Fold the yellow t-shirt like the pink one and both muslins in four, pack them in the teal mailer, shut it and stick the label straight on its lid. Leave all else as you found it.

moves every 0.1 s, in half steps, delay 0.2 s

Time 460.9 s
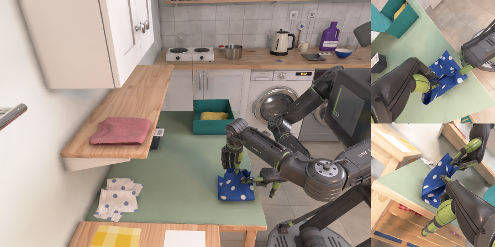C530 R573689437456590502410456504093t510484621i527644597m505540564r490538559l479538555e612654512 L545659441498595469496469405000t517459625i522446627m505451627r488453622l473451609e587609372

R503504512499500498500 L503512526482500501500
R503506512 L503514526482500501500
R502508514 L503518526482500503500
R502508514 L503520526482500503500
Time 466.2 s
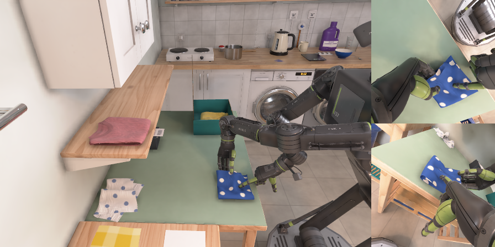C530 R579698448493600501400493504093t510484621i527644597m505540564r490538559l479538555e613654524 L546683464497562421498421438022t515472624i521435625m504435625r487435622l473433609e588616430

hold
L501498498
R501498498e494494500
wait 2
R503498497
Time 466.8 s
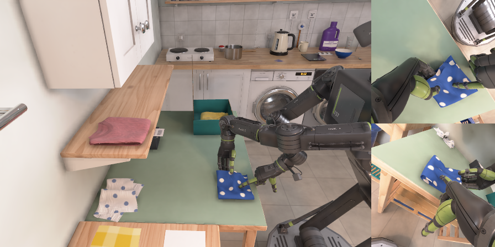C530 R579698448493600501400493504093t510484621i527644597m505540564r490538559l479538555e613654524 L546683464497562421498421438021t515471624i521435625m504435626r487435622l472433609e588616430

hold
hold
L504496507502500501500
L504496515506500500500
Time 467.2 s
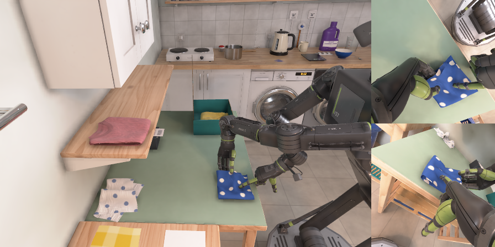C530 R579698447493600501400493504093t510484621i527644597m505540564r490538559l479538555e613654523 L546683464497562421498421438021t515471624i521435625m504435626r487435622l472433609e588616430

L503494518508502500500
L502494514508502500500
L503494512508500500500
L503492510508500500500
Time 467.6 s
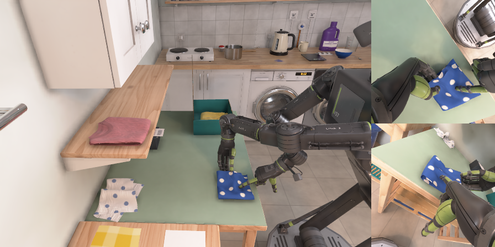C530 R579698447493600501400493504093t510484621i527644597m505540564r490538559l479538555e613654523 L546682468497565424497424435021t515471624i521435625m504435626r487435622l472433609e589616431

L503492510508500500500
L503492510508500500500
L503490510508500500500
L502490508508500500500
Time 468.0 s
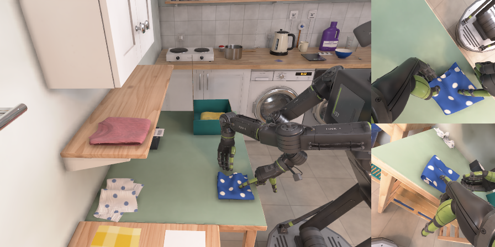C530 R579698447493600501400493504093t510484621i527644597m505540564r490538559l479538555e613654523 L546681470497570428497428430021t515471624i521435625m504435626r487435622l472433609e588615430

L503494503
hold
hold
hold
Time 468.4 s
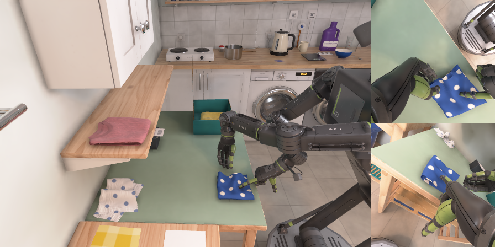C530 R579698447493600501400493504093t510484621i527644597m505540564r490538559l479538555e613654523 L546680472497573431497431427021t515471624i521435625m504435626r487435622l472433609e588615428

hold
R502480499 L500470494513498501500
R502464499 L501440487527494501500
R499458498 L500428477532494502500
R501458496500500500500 L501434465530494502500
R499460496 L500440446530490502500
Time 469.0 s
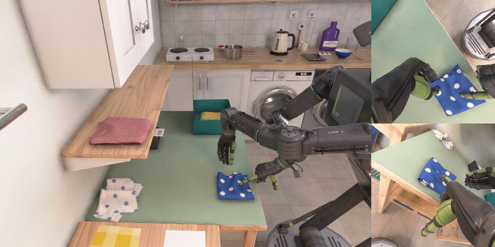C530 R579693448493600500400493504093t510484621i527644597m505540564r490538559l479538555e612653523 L546673471498581441499441419021t515471624i521435625m504435626r487435622l472433609e584613419

R498466499499500498500 L500446430530488502500
R496466499499500496500e484486496 L499450421530490502500e511496379
R496466499e482484496 L499452421527490501500
R496466499499500498500 L499452419527488501500
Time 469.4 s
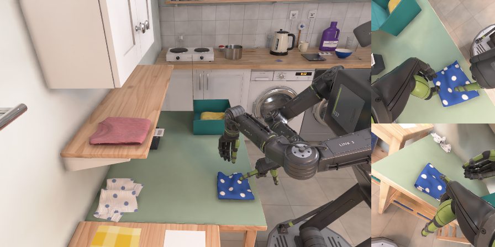C530 R578685447494600500400494504093t510484621i527644597m505540564r490538559l479538555e610651523 L546661459499592460506461408021t515471624i521435625m504435626r487435622l472433609e582612395

R496468499499500496500 L500456423528486503500
R492474500 L500470430521482502500
R490482501501500498500 L500484432517476502500
R486488502501500496500 L499492436515474502500
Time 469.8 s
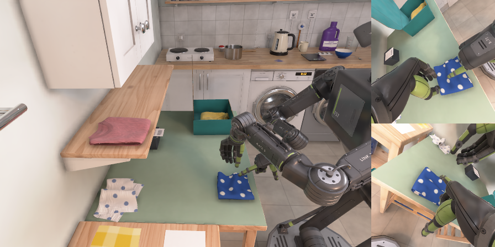C530 R577679447497600500400497504093t510484621i527644597m505540564r490538559l479538555e607649522 L545651443499598480516481403021t515471624i521435625m504435626r487435622l472433609e589612371

R485488500 L499492436513474503500
R486486502499500498500 L500490438513474503500
R488488501499500498500 L501490442513474503500
R494492502 L501494465508484500500
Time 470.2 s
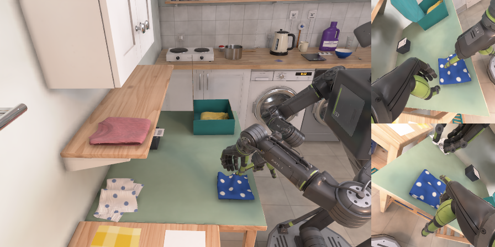C530 R574676446499600500400499504093t510484621i527644597m505540564r490538559l479538555e605647521 L545650429500600492535492407021t515471624i521435625m504435626r487435622l472433609e598614356

L501498489
R501498504 L501498502
hold
hold
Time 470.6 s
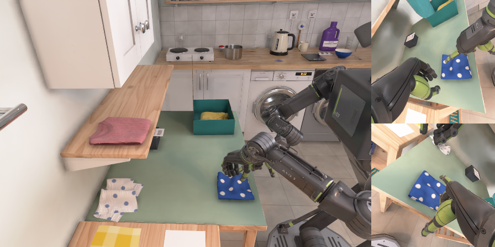C530 R572675446500600500400500504093t510484621i527644597m505540564r490538559l479538555e604646521 L544649422500600497544497410021t515471624i521435625m504435626r487435622l472433609e604614348

hold
L502498501
R503498503 L503498503
hold
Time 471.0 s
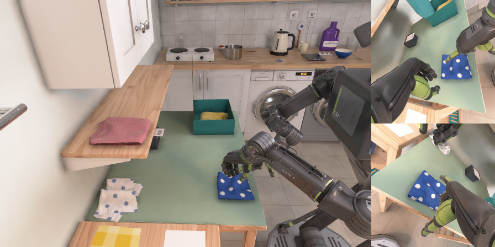C530 R572675446500600500400500504093t510484621i527644597m505540564r490538559l479538555e604646521 L544649422500600497543497410021t515471624i521435625m504435626r487435622l472433609e604614349

hold
hold
hold
R488496501t505515503i495463525m500503535r499501533l501498526 L500500485501488502500t500495500i500505500m500505500r500506500l500505500
R471496502i494443529m499534561r497535562l497521550 L498502469501474502500
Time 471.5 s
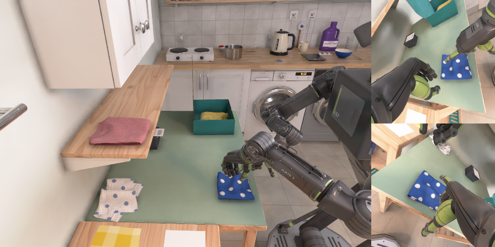C530 R572675447500600500400500504093t510484621i527644597m505540564r490538559l479538555e605646521 L544649423500600497543497410021t515471624i521435625m504435626r487435622l472433609e604614349

R465496501t504514502r497540554l493542548 L498502463501470502500i500506500m500506500r500506500l500505500
R465494501t502508501i498472505 L498502463502470501500t500496500i500506500m500506500r500506500l500505500
R466494503t501505500i500485501 L498502463502472501500t500496500i500506500m500506500r500506500l500505500e523488477
R466496503i500488500 L496500464501472502500t500496500i500506500m500506500r500506500l500505500e523486477
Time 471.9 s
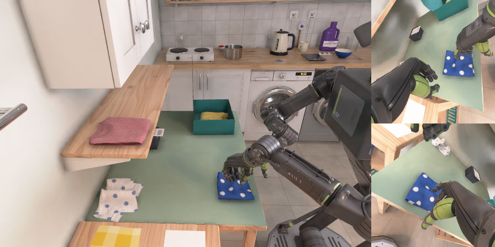C530 R567675447500600500400500504066t514498624i521593625m504564621r488563618l476556604e603645521 L544650417500600497556498417012t515467624i521440626m504440626r487441622l472438609e608614345

R466496503i500495500 L499500465500472500500t500496500i500505499m500506499l500505500e522496482
R466494503t499504499i500496500 L498502463500470500500t500496500r500503499l500504500e522502484
R467494501499502498500t500512500 L496502464501470502500t500496500i500502500m500502500l500503500e521496484
R467496501t500513500 L497502466501472502500i500500501m500499500
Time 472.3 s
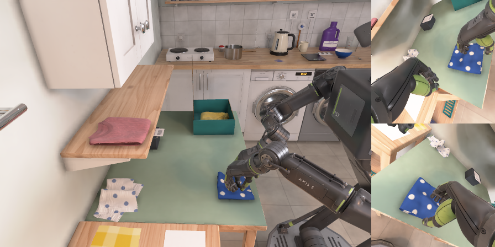C530 R559674447500600500400500504056t515504625i521577625m504574625r487574621l473576609e602642520 L543650409500600499573499431000t515462624i521448626m504448626r487448622l472444609e613612340

R468502503t500504500i500497500m500499501 L498504471500472500500t501490497i500506498m500503499
R468506505t501513498i500492498m500496499 L497506480500470500500t502477490i499514494m501506497
R470508504t500505500i500498500m500499500e493490498 L496506485500470500500t503474488i498515493m501507497
R469510502t500502500i500503500m500502500 L496506485500472500500t502484493i498510495m500503498
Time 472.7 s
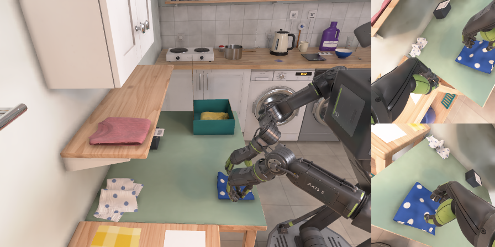C530 R551674446501600500400501504044t515515625i521574626m504574625r487574621l473576609e600640518 L542652401500600500586500449000t515459624i521449626m504450625r487449621l472447609e618611337

R469510502 L496506485498472501500t501494498i500506498m500501500
R471508502 L496506485498470501500t501500499i503503499m499499500
R471508502 L496506486498470501500t501501499i501503499
R472508503 L497504488501474502500
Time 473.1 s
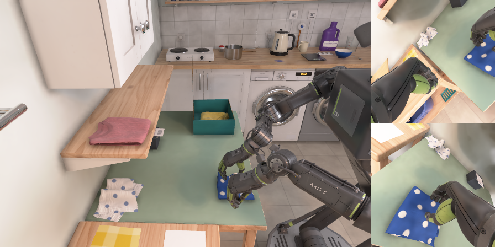C530 R544677447501600500400501505039t515520624i521573625m504574625r487574621l473577609e599638517 L540654397500600500595500469000t514456623i520448626m504451625r487449621l472447609e618612336

R485504504 L498502492501484502500
R497500503 Lm501500500
Lm501501500
hold
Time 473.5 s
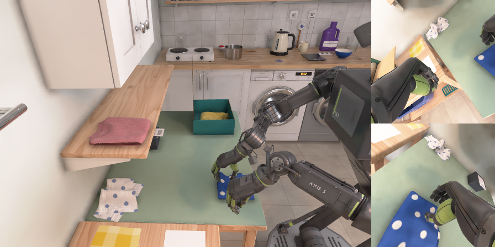C530 R538679447501600500400501505040t515520624i521574625m504574625r487574621l473577609e598638515 L539655394499600500599501487000t514458623i521449626m503450625r487449621l472447609e618613337

hold
R502498501
R502500501 Lt500497500
R502510501499500502500
R503520503
R503526505501498502500 Li500503499
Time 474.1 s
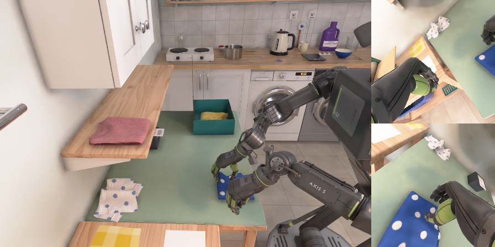C530 R538679447501600500400501505040t515520624i521574625m504574625r487574621l473577609e598638515 L539655394499600500599501488000t514459623i521449626m504451625r487449621l472447609e618613337

R502526506501498502500
R502526506499500502500 Lt501498499
R503524503499500502500
R503514503
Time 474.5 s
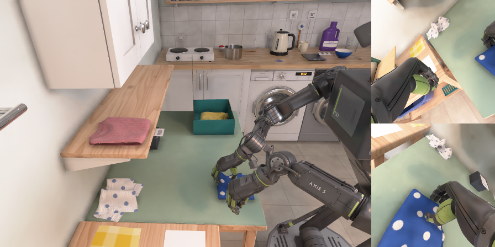C530 R538684447499600500400499504040t515520624i521574625m504574625r487574621l473577609e600640516 L539655394499600500599501487000t514458624i522449626m504450625r487449621l472447609e618613337

R502504501501500502500
hold
hold
hold
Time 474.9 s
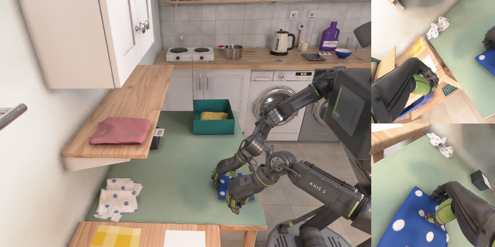C530 R538688447498600500400498504040t515520624i521574625m504574625r487574621l473577609e601642516 L539655394499600500599501487000t515458623i522449625m504450625r487449621l472447609e618613337

hold
R501496504
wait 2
Lt501497500
Li499503499
hold
R501500502 Lt501497499
R501502502
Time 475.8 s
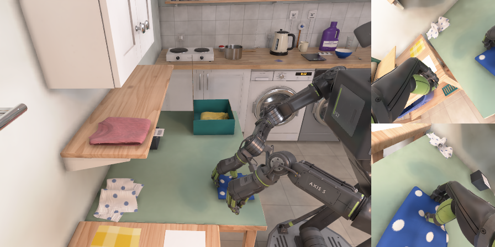C530 R538688447498600500400498504040t515520624i521574625m504574625r487574621l473577609e601642516 L539655394499600500599501487000t515458624i521449626m504450625r487449621l472447609e618613337

R502504501
R502504501
R502504501 Li500503499
R502506501
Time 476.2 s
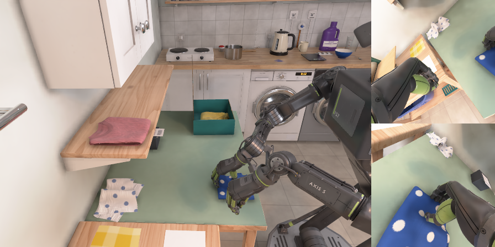C530 R538689447498600500400498504040t515520624i521574625m504574625r487574621l473577609e601642516 L539655394499600500599501487000t515458624i521448626m504450625r487449621l472447609e618613337

R502506501
R502504501
R503506503 Lt500498499
hold
hold
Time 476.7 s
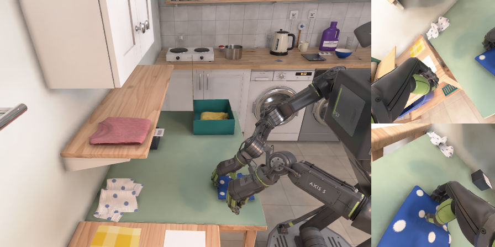C530 R538690447498600500400498504040t515519624i521574625m504574625r487575621l473577609e601643516 L539655394499600500599501487000t515458624i522448626m504450625r487449621l472447609e618613337

hold
Rt500505500i500496500m500495500r500496500l500496500
hold
Ri500496500m500495500r500496500l500496500
Rt500504500i500496500m500495500r500496500l500496500 Lt501497499
Rt500504500i500496500m500495500r500496500l500496500
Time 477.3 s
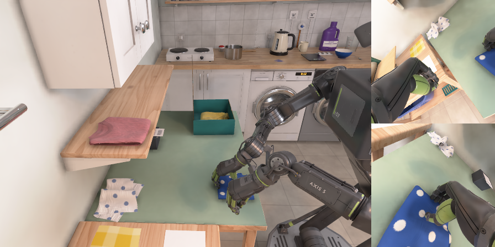C530 R538690447498600500400498504035t515521624i521571625m504570625r487572621l473573609e601643516 L539655394499600500599501487000t514458624i522449626m504450625r487449621l472447609e618613337

Rt500505500i500496500m500495500r500496500l500495500
Rt500505500i500496500m500495500r500496500l500495500
Rt500506500i500496500m500495500r500496500l500495500
Rt501506500i500496500m500495500r500496500l500494500
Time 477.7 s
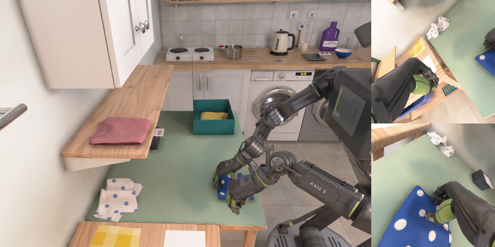C530 R538690447498600499400498504028t515523624i521566625m504564625r487567621l472568609e601643516 L539655394499600500599501487000t515458623i522449626m504450625r487449621l472447609e618613337

R501504504t501507500i500496500m500495500r500496500l500494500
Rt501507500i500496500m500495500r500496500l500494500
Rt500507499i500496500m500495499r500496500l500494500
Rt500503499i500495500m500495500r500496500l500494500
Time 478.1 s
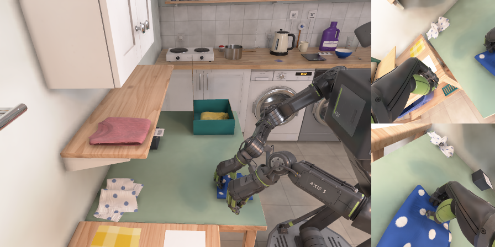C530 R538690447498600500400498504019t515526625i521561625m504559626r487562621l472561610e601643515 L539655394499600500599501487000t515458623i522449626m504450625r487449621l472447609e618613337

Ri500495500m500495500r500496500l500494500
Ri500495500m500495500r500496500l501494500
R503506503i500495500m500494500r500495500
Ri500494500m500494500r500495500
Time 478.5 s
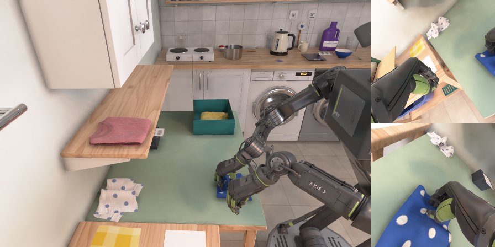C530 R538690447498600500400498504011t515529625i521556626m504553626r487557621l472553610e601643515 L539655394499600500599501487000t515458623i522449626m504450625r487449621l472447609e618613337

Ri500494499r500495500
Rt501504499i500498499m500499499r500494500
Rt502519495i499492497m500496497r500496500
Rt504533488i498486493m501492495
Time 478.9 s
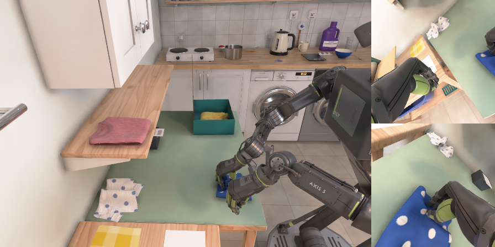C530 R538690447497600500400497504006t514528625i521550626m504548626r487551622l473549610e601643515 L539655394499600500599501487000t515458623i522449626m504450625r487449621l472447609e618613337

Rt505539481i498483490m501489494
Ri497483491
R503506503t505537481
Rt505536482i497481490
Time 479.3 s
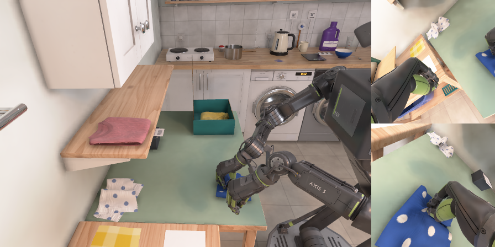C530 R538690447498600500400498504000t515534624i522546624m506547625r487547622l473549610e601643515 L539655394499600500599501487000t515458623i522449626m504450625r487449621l472447609e618613337

Ri497480490
Ri497479489
Rt505537481
R503506503
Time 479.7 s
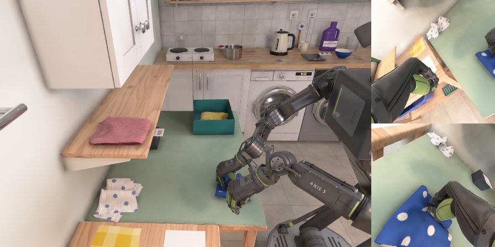C530 R538690447497600500400497503000t515536623i521548625m504547625r487547622l473549610e601643515 L539655394499600500599501487000t515458623i522449626m504450625r487449621l472447609e618613337

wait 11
R505492503
R507486502499500498500
R505480503499500498500
R507476502
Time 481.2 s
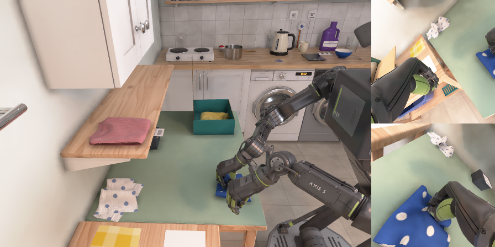C530 R538690447498600500400498504000t515536623i521548625m504546625r487547622l473549610e601643516 L539655394499600500599501487000t515458623i522449626m504450625r487449621l472447609e618613337

R507474502499502498500
R507476502
R504476501499500498500
R505476503
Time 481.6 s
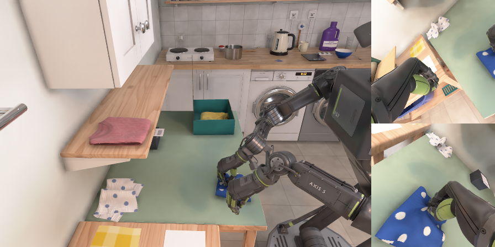C530 R539685448499600500400499504000t515536623i521548625m504546625r487547622l473549610e601642516 L539655394499600500599501487000t515458623i522449626m504450625r487449621l472447609e618613337

hold
R502494501
hold
hold
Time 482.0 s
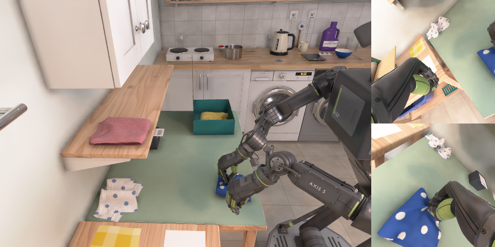C530 R540682448500600500400500504000t515536623i521548625m504546625r487547622l473549610e600641517 L539655394499600500599501487000t515458623i522449626m504450625r487449621l472447609e618613337

hold
R501504502
R498512501
R496516499501500502500
R496514499
R496514501501500502500
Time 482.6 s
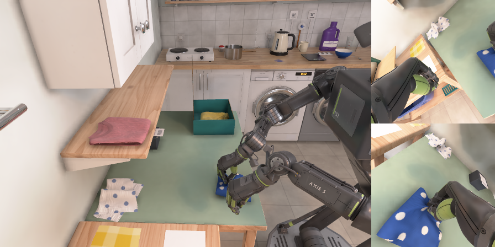C530 R539683447500600500400500504000t515536623i521548625m504546625r487547622l473549610e600641516 L539655394499600500599501487000t515458623i522449626m504450625r487449621l472447609e618613337

R496514501
R499514502
R499514502
R501508502501500502500
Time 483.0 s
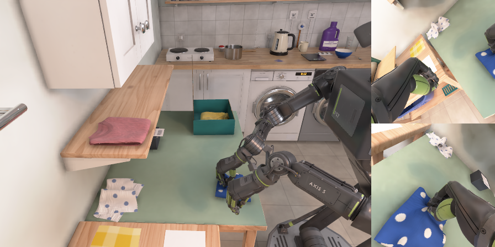C530 R538687447499600500400499504000t515536623i521548625m504546625r487547622l473549610e601642515 L539655394499600500599501487000t515458623i522449626m504450625r487449621l472447609e618613337

hold
hold
hold
hold
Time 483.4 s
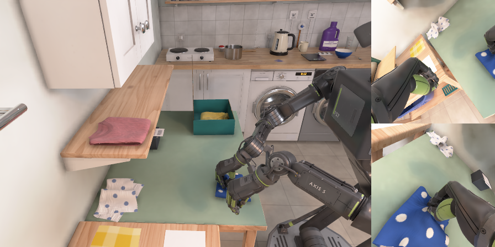C530 R538689447498600501400498504000t515536623i521548625m504546625r487547622l473549610e601642515 L539655394499600500599501487000t515458623i522449626m504450625r487449621l472447609e618613337

R501500502
R501502502
R502502501
hold
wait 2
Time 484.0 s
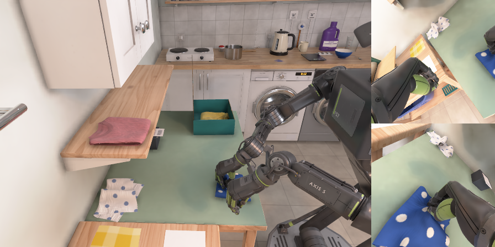C530 R538690447498600501400498504000t515536623i521548625m504546625r487547622l473549610e601643514 L539655394499600500599501487000t515458623i522449626m504450625r487449621l472447609e618613337

Rt504533484i497482491m501493496r500502500l499502500
Rt502515494i499499498m500507499r499512501l498510501
Rt500492500i500518501m500518501r499522501l498523501
Rt500483501i500523500m500520501r500522500l500523500
Rt500479502i499521500m500514500r501514499l502514498
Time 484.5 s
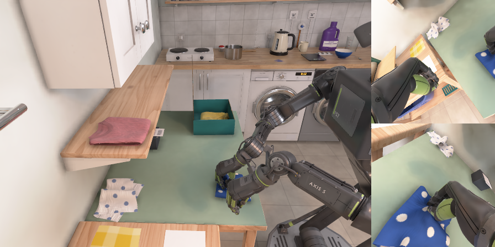C530 R538690447498600501400498504000t515539623i521551625m504550624r487555622l471556610e601643514 L539655394499600500599501487000t515458623i522449626m504450625r487449621l472447609e618613337

Rt500488501i499511500m500511500r501507499l502506498
Rt500497500i500503500
Rr500501500l500501500
Lt500498499
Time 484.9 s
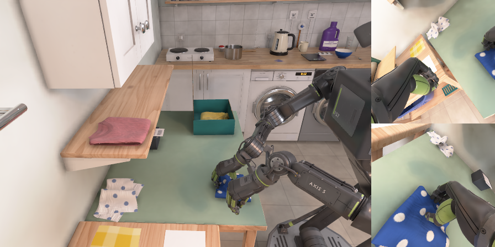C530 R538690447498600501400498504037t515520624i521574625m504571625r487573621l472575609e601643514 L539655394499600500599501487000t515458623i522449626m504450625r487449621l472447609e618613337

hold
R502500501
hold
R502502501
R502502501
R502502501
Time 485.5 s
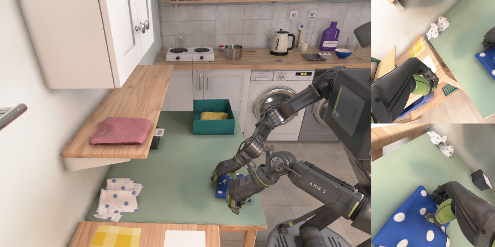C530 R538690447498600501400498504038t515521624i521573625m504573625r487574621l472576609e601643514 L539655394499600500599501487000t514459623i522449626m504450625r487449621l472447609e618613337

Rt500500501
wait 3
Lt501497500
hold
Rt501500500 Lt501496500i499503499
hold
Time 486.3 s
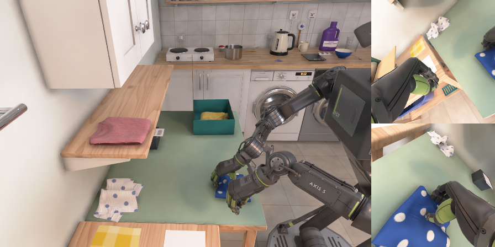C530 R538690447499600500400499504038t515521625i521573625m504573625r487574621l472576609e601643514 L539655394499600500599501487000t515459624i522449626m504450625r487449621l472447609e618613337

Lt501497499
Li500503499
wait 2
R502484501500500500500
R503470503499500498500t501500499
R501460504
